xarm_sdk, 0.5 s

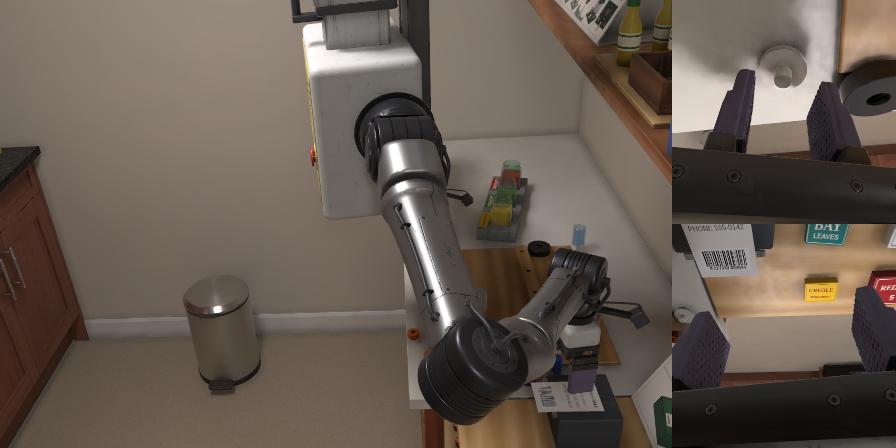R 280 -350 1066, 0 0 -100, 0 -100 0, 94. L 198 410 899, 0 0 -100, -47 -88 0, 42. Base. Camera -105 -1217 1861, 3 87 -49, 99 -8 -8
right.set_servo_cartesian([280.0, -350.1, 1066.5, 179.9, 0.0, 0.1])
right.set_gripper_position(850)
left.set_servo_cartesian([197.6, 410.4, 899.1, -179.8, 0.1, -27.9])
left.set_gripper_position(376)
base.move(0.0, 0.0, 0.0)

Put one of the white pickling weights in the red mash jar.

right.set_servo_cartesian([280.2, -350.0, 1066.5, 179.9, 0.0, 0.1])
left.set_servo_cartesian([198.5, 410.9, 887.9, -179.8, 0.1, -27.9])
left.set_gripper_position(302)
